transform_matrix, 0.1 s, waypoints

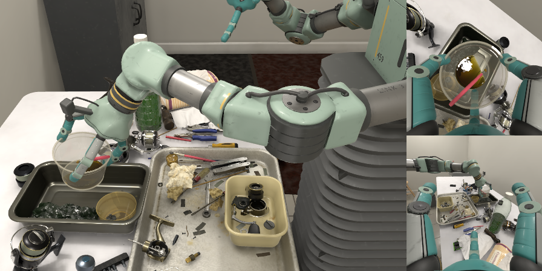R 465 -179 309, 43 90 -7, 81 -42 -41, 142, tips 0 -82 147, 71 41 147, -71 41 147. L 769 210 137, 60 7 -80, 71 -51 49, 100, tips 0 60 147, 49 -28 147, -50 -28 147. Camera 525 812 625, 0 -81 -59, -100 0 0
right matrix: 0.400 0.810 0.429 0.465 -0.119 -0.418 0.901 -0.179 0.909 -0.411 -0.071 0.309; gripper: 0.142; thumb: 0.000 -0.082 0.147; index: 0.071 0.041 0.147; middle: -0.071 0.041 0.147
left matrix: 0.370 0.709 0.600 0.769 0.858 -0.508 0.071 0.210 0.355 0.488 -0.797 0.137; gripper: 0.100; thumb: 0.000 0.060 0.147; index: 0.049 -0.028 0.147; middle: -0.050 -0.028 0.147

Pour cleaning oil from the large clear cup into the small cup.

right matrix: 0.399 0.811 0.429 0.464 -0.119 -0.418 0.901 -0.179 0.909 -0.410 -0.071 0.309
left matrix: 0.102 0.751 0.652 0.767 0.945 -0.278 0.172 0.221 0.310 0.599 -0.738 0.140; gripper: 0.086; thumb: 0.000 0.052 0.147; index: 0.036 -0.022 0.146; middle: -0.037 -0.022 0.146
